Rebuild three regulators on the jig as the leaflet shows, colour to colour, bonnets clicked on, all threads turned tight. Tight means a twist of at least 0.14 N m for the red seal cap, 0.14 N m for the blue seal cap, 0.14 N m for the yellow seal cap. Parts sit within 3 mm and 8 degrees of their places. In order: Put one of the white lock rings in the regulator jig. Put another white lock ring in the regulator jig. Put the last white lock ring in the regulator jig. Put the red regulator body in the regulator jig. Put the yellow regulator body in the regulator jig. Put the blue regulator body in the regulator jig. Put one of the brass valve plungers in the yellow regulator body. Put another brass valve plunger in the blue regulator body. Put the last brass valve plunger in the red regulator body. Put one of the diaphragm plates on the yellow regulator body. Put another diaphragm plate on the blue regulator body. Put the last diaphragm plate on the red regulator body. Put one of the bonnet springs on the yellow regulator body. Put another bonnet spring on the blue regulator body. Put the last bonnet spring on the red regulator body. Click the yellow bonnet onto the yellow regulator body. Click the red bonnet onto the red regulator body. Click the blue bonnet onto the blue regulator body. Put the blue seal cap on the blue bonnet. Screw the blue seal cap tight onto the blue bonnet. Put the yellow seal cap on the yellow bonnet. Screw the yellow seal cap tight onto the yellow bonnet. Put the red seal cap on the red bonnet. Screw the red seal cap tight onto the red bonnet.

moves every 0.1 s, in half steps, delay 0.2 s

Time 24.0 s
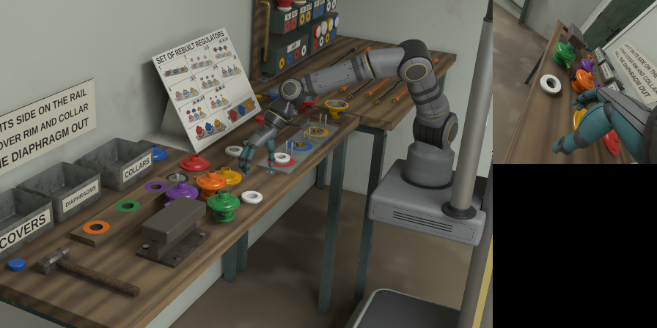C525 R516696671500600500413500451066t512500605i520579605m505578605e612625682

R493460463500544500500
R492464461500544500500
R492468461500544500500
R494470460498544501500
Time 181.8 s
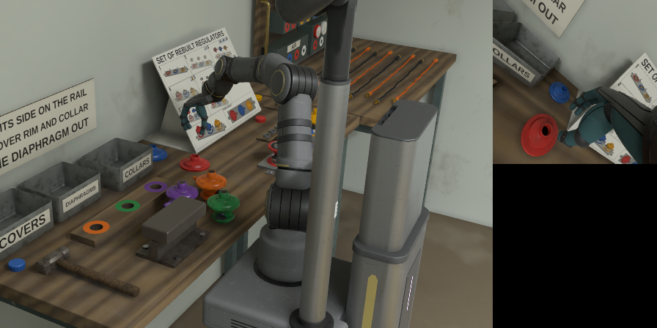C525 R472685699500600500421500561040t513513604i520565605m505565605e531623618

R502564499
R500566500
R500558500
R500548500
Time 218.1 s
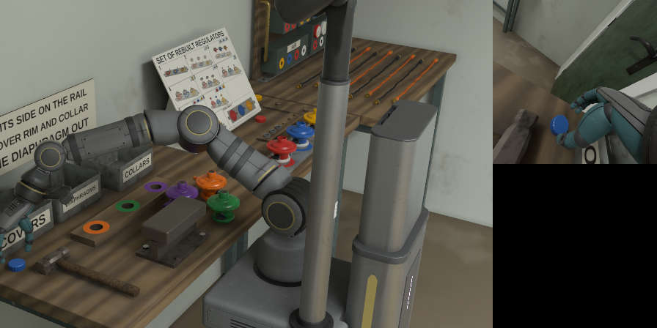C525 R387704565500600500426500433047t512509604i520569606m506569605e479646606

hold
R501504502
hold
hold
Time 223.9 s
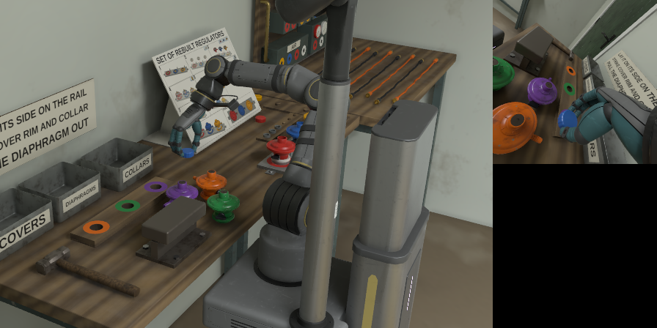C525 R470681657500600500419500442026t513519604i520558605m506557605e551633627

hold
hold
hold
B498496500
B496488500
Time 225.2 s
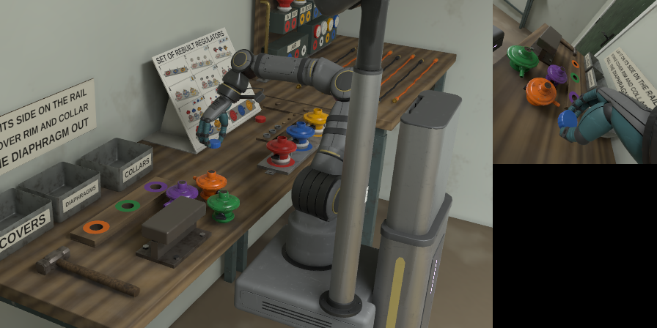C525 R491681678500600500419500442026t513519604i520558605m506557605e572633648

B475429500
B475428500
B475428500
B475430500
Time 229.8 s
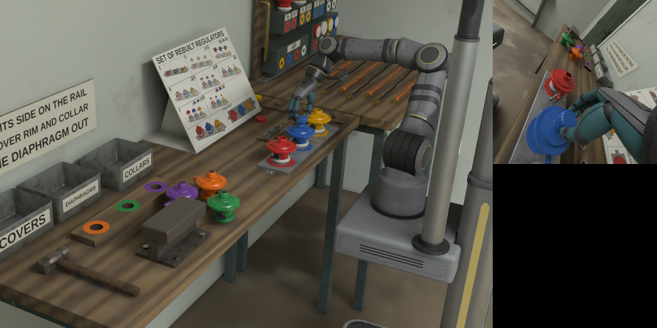C525 R548686733500600500419500442026t513519604i520558605m506557605e630633704

R500508503
R500512503
R498510501
R500508500
R500506500
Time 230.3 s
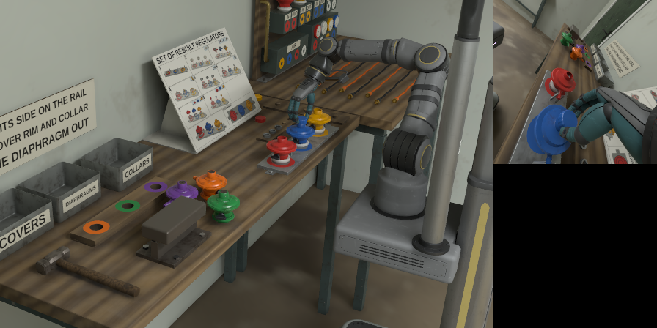C525 R548687733500600500419500442026t513519604i520558605m506557605e630634705

R500506500
R498504501
hold
hold
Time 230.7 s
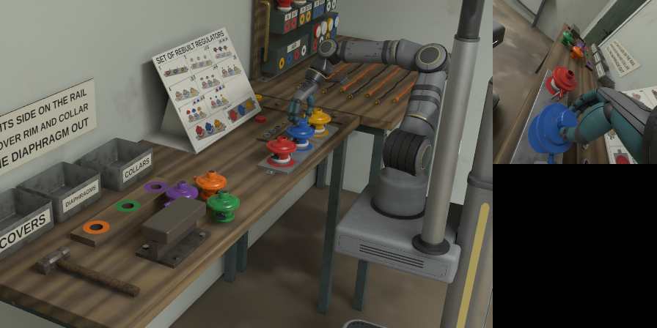C525 R548688733500600500419500442026t513519604i520558605m506557605e630634705

R500502500e491490491
Re475470476
Re459452460
Re447448454
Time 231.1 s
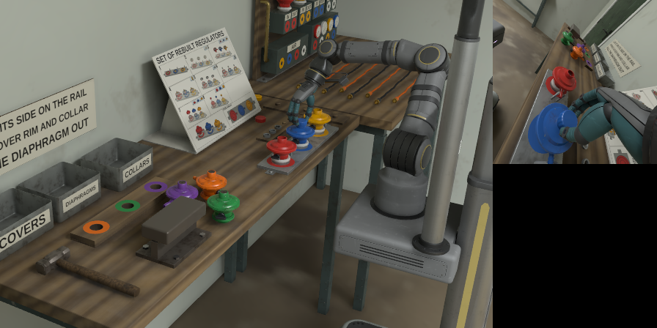C525 R548688733500600500419500442026t513519604i520558605m506557605e629632704

Re443452452
Re443460455
Re444468459
Re446474462
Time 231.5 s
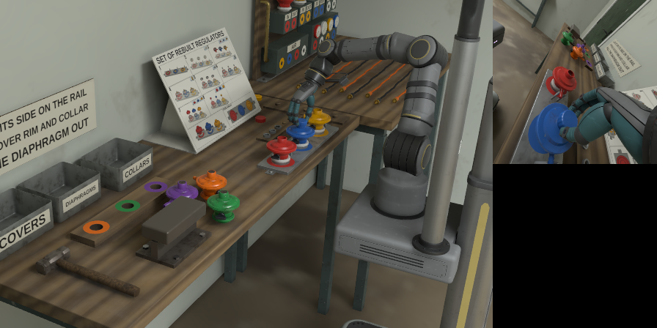C525 R548688733500600500419500442026t513519604i520558605m506557605e620624696

Re450480467
Re455484471
Re458488476
Re462492478
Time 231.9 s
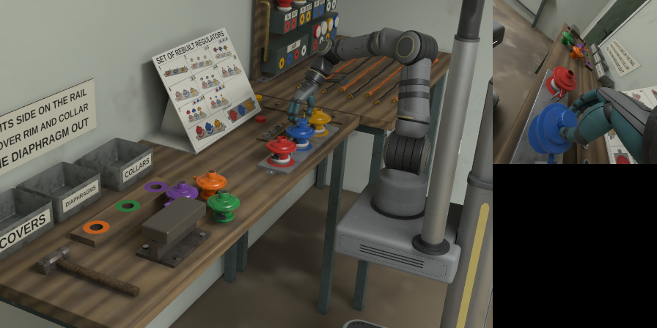C525 R548688733500600500419500442026t513519604i520558605m506557605e611620690

Re466494480
Re468496483
Re472496485
R498500501500504500500e474496484
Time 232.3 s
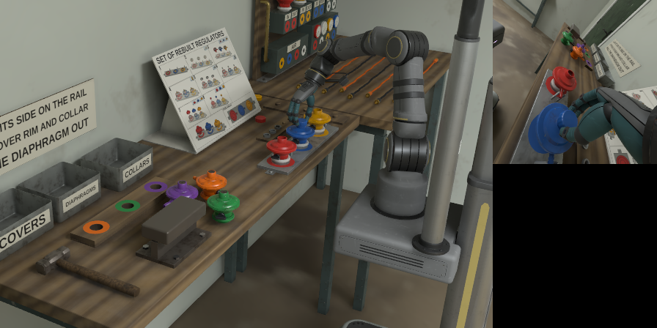C525 R548688733500600500419500442026t513519604i520558605m506557605e605619686

R498500501500526500500e489490471
R498500501500556500500t502521494i498488496m499490497
R500500500500590500500
R500500500500614500500
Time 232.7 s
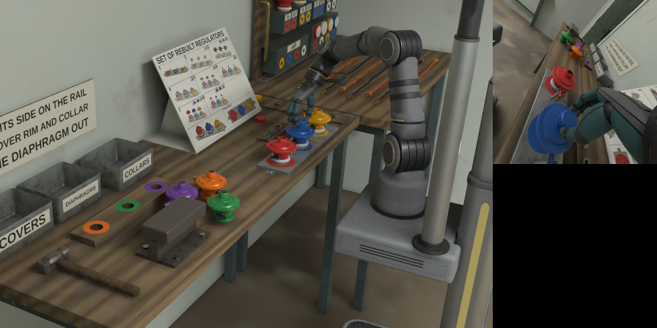C525 R548688733500600500414500449026t513519604i520558605m506557605e602617682

R500500500500626500500
R499500498500630500500
R499500498500622500500
R499500498500614500500
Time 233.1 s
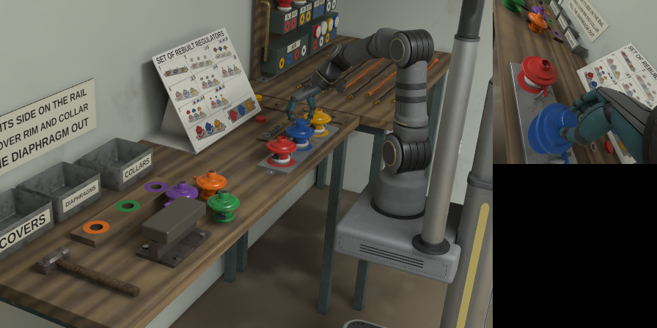C525 R548688733500600500401500514026t513518604i519558605m505557605e608614665

R498500501500608500500
R498500501502606499500e463510438
R497500500502606499500
R497500500500612497500
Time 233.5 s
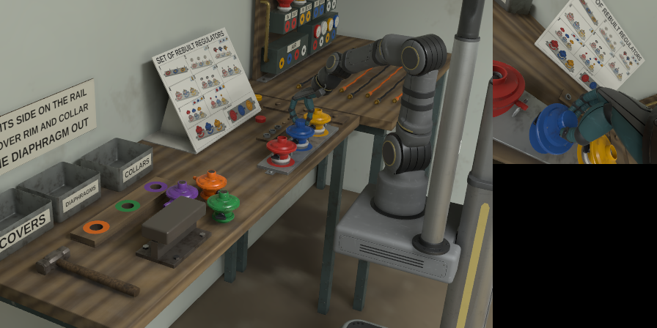C525 R548688733499600499434500575026t513519604i519558605m505557605e608615653

R498500501500622500500e397532453
R500500503500628500500
R498500501500632500500e367556480
R498500501499632498500
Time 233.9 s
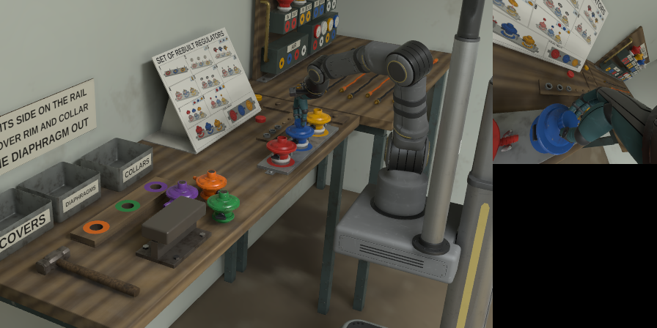C525 R548688733499600500507500600026t513519604i519558605m505557605e591619644

R498502501500632500500
R498502501498632501500
R500502500498632501500
R498500501498630501500
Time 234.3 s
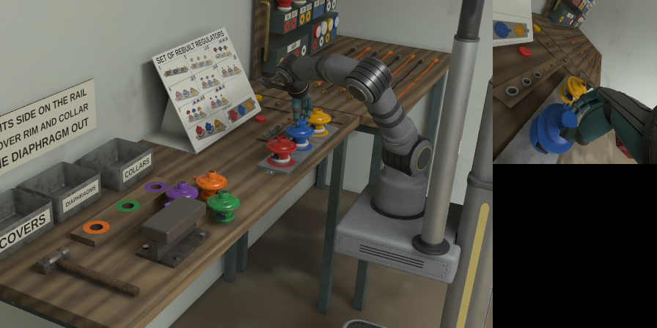C525 R548688733500600501577499564026t513519604i519558605m505557605e568632646

R498500501498628501500
R498500501498616501500
R498500501498598501500
R498500501500564500500
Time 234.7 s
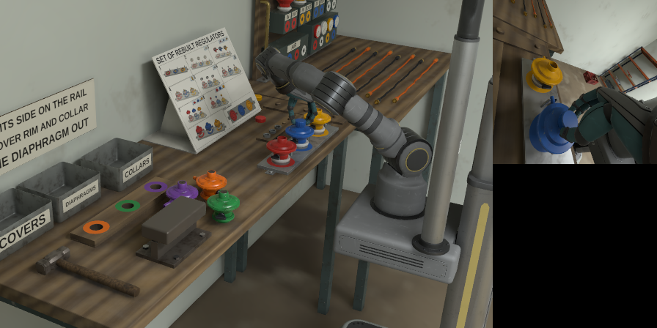C525 R548689733501600500600500491026t513519604i519558605m505557605e555643662

hold
hold
hold
R500498503t501518496i499491498m500492497
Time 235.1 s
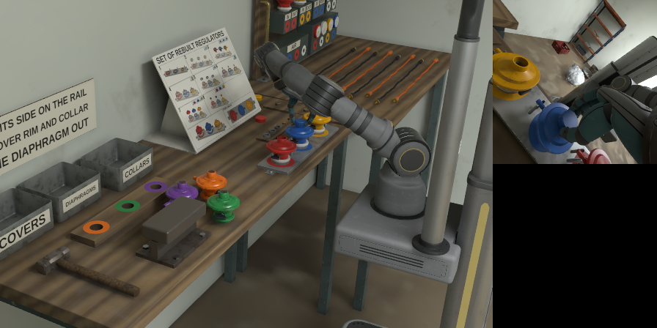C525 R548689733501600500593499463026t513519604i519558605m505557605e554646669

Rt500507499i500496499m500497499
Rt500499500i500501500m500501500
R498498501500494503500t500499500i500501500m500501500
R498498501500470503500t500498500i500502500m500502500e510482476
R500498500501442502500t500498500i500502500m500502500
R500498500501408502500t500495500i500505500m500506500
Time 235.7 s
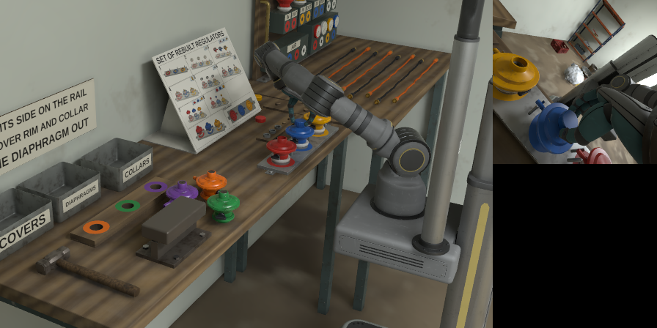C525 R548689733501600499593499464030t513517605i520560605m505559605e554646668

R501496502501388502500t500496500i500506500m500507500
R501496502500376500500i500505500e558442406
R501496502502374499500t500499500i500501500m500502500
R501498502502372499500
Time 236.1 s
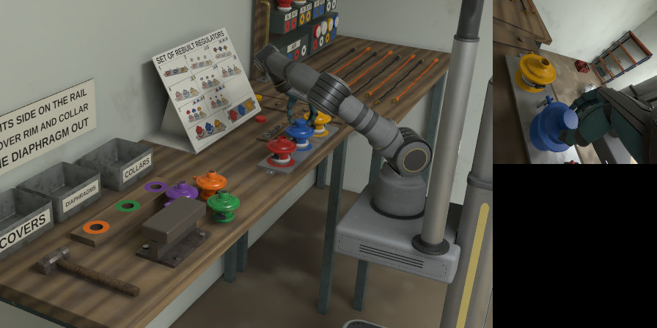C525 R548688733500600500598501518040t512513605i520566605m506565605e560638654

R501498502500372500500
R501498502500372500500
R501500502500374500500t500501500
R498502501501374502500
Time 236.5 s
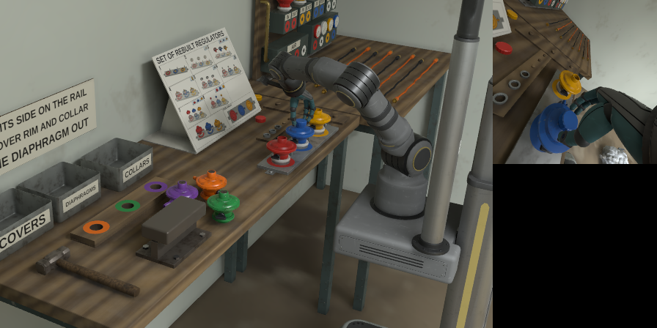C525 R548688733500600500557500582041t512512605i520566605m506566605e578625643

R498502501500374500500
R498502501500380500500
R498502501502386499500
R500500503501392502500
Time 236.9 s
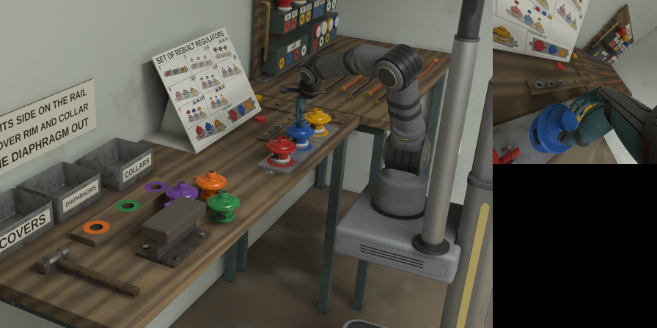C525 R548688733500600499474501597040t512513605i520566605m506566605e601616648

R500500503501394502500
R501500504500392500500
R500500503502384499500
R500498503502376499500
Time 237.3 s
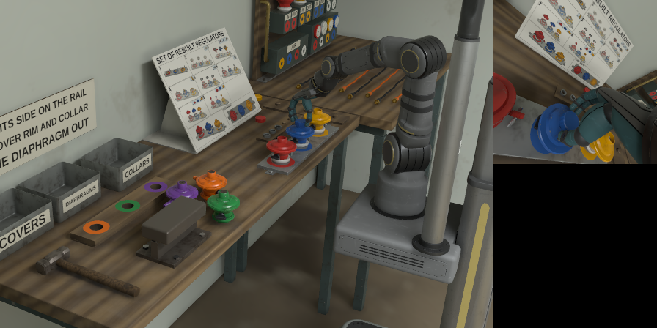C525 R548689732500600499426500567040t512513605i520566605m506566605e610614658

R500498503501372502500
R500498503501372502500
R500500503501372502500
R501500502500372500500
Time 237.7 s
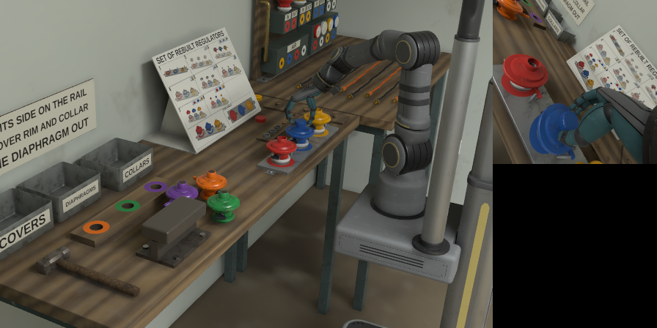C525 R548688733501600500400501499040t512513605i520566605m506566605e605615672

R500500500500372500500
R500500500499372498500
R499500498499372498500
R500500500499378498500
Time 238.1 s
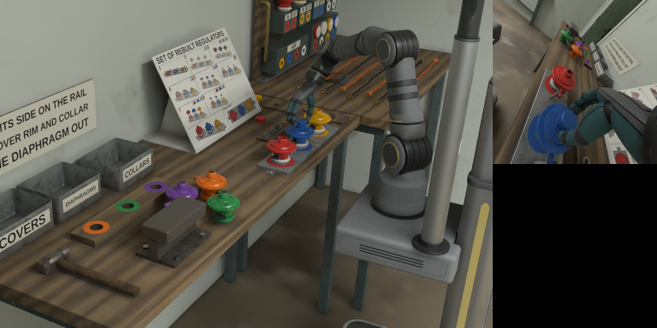C525 R548688733500600501430500429040t512513605i520566605m506566605e597621688

R500500500500392500500
R500500500500414500500
R498500501500448500500
R498500501
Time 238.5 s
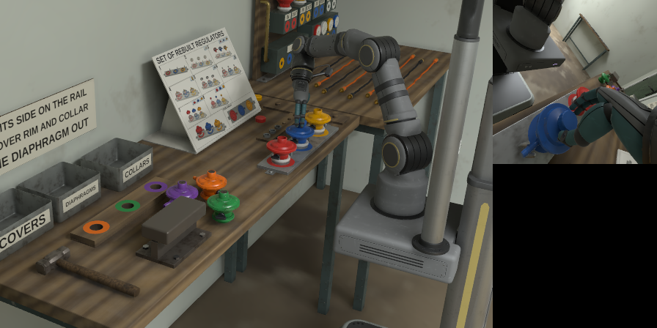C525 R548688733500600500495500400040t512513605i520566605m506566605e589627697

hold
hold
Rt500504500i500496500m500496500
Rt500505500i500495500m500495500
Rt500505500m500495500
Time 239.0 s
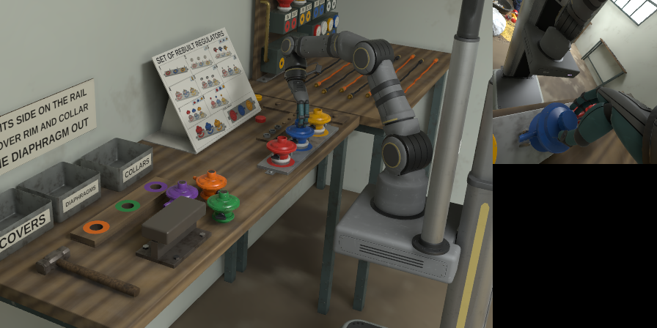C525 R548688733500600500511500401040t512513605i520566605m506566605e588628697

Rt500505500i500496500m500495500
Rt500504500i500496500m500495500
Rt500499500i500498500m500495500
Rt501505499m500498499
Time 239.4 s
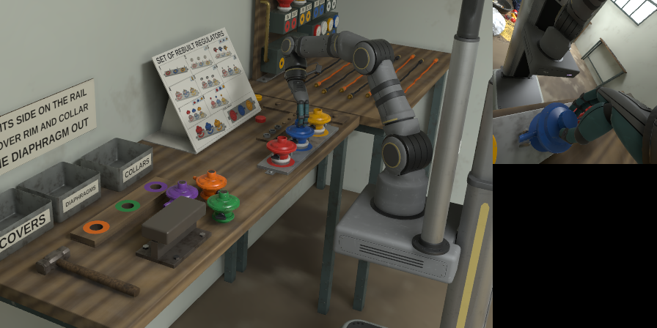C525 R548688733500600500510500401030t513518605i520561605m505560605e588628697

Rt501514497i499495499m500495498
Rt502523493i499491497m499492496
Ri499490497m499490496
R500500500500508500500t502522493i499489497m499489496
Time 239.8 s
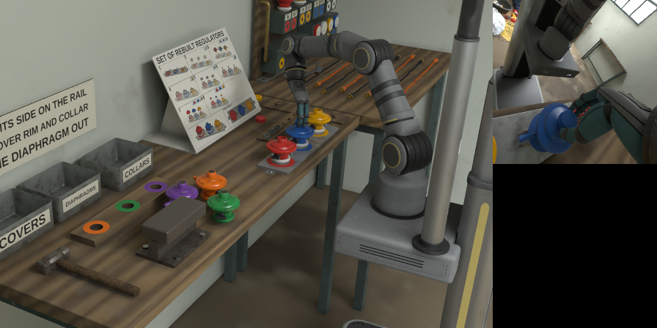C525 R548688733500600500510500401026t512520604i520560605m505559605e588628697

R502500499500536500500
R502500499500568500500t503521494
R502500499500602500500
R500500500498620501500
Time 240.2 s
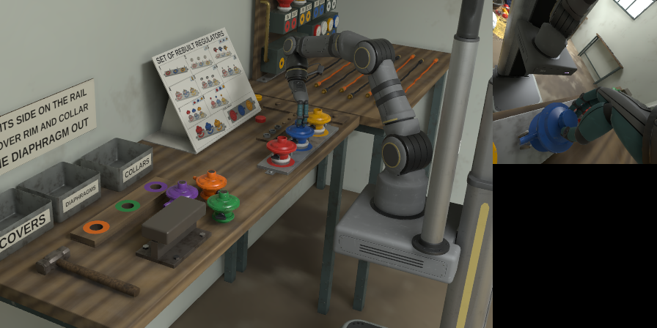C525 R548689733500600501492501400026t512520604i520559605m505558605e590627696

R500500500498632501500
R500500500498634501500
R500500500500636500500
R500500500500634500500
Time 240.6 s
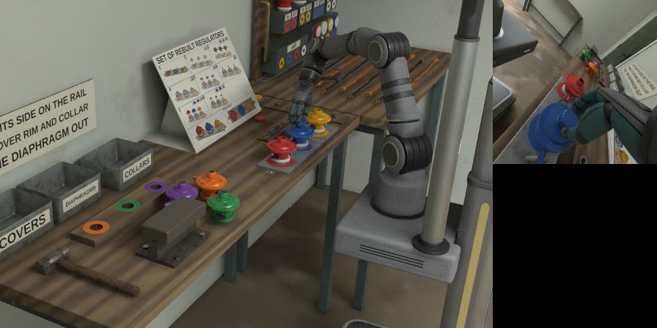C525 R548689733500600500426500433026t512520604i520559605m505558605e598619686

R499500498500634500500
R500500500500634500500
R499500498501632502500
R499500498501628502500e524498414
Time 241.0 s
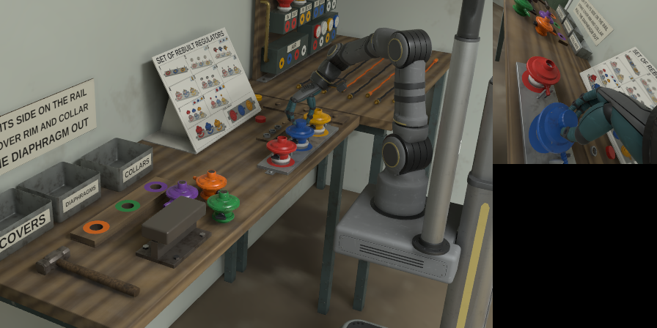C525 R548689733501600499400501508026t512520604i520559605m505558605e607614669

R497500500501618502500e497504421
R498500501500610500500
R498500501502608499500
R497500500502610499500e429518438
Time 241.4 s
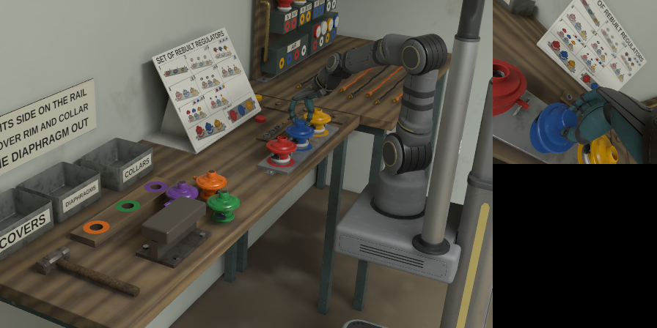C525 R548689733500600499432501573026t512520604i520559605m505558605e608614655

R496500501502616499500
R497500502502624499500e383538451
R500500503500630500500
R500500503500634500500
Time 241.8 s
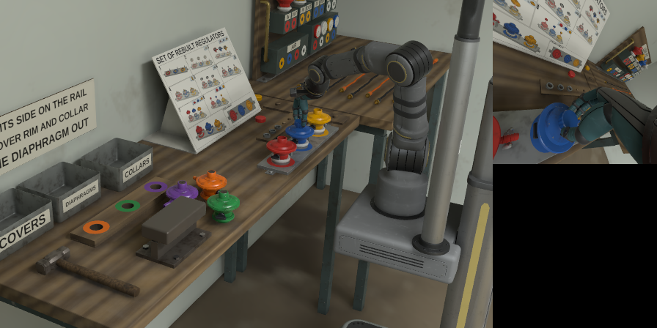C525 R548689733500600500495500600026t512520604i520559605m505558605e594618645

R498502501500634500500
R498502501500634500500
R500502500500634500500
R501502502500634500500
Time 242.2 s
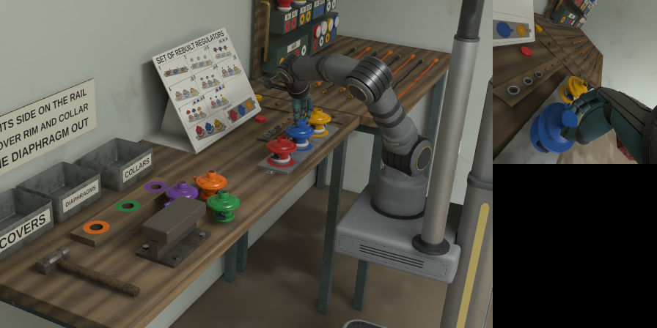C525 R548689733500600500577500564026t512520604i520559605m505558605e571630645

R501502502500630500500e429560593
R500500503498614501500
R500500500498590501500
R500500500498554501500
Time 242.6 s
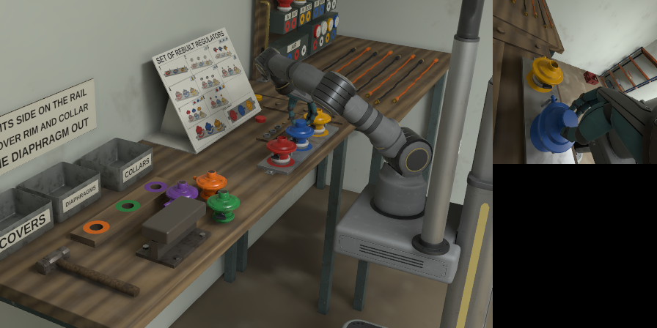C525 R548689733500600500600500494026t512520604i520559605m505558605e557641660

hold
hold
hold
R501498502t502514496i499493498m500493498
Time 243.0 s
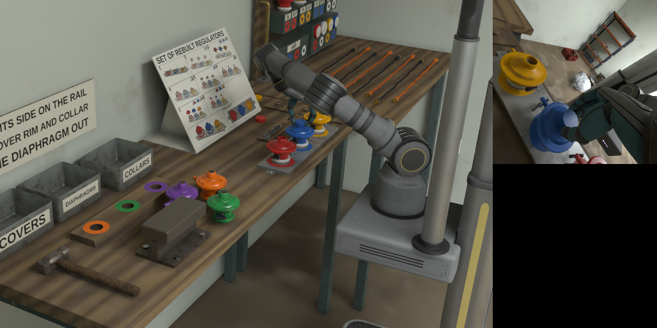C525 R548689733500600500597499477026t512520604i520559605m505558605e555644665

Rt500503500i500498500m500498500
Rt500499500i500501500m500501500
R501498502501494502500t500499500i500501500m500501500
R498498501501470502500t500499500i500502500m500502500
R500498500500440500500t500498500i500502500m500502500
R500498500500404500500t500494500i500506500m500506500e538456426
R501498502500382500500i500507500
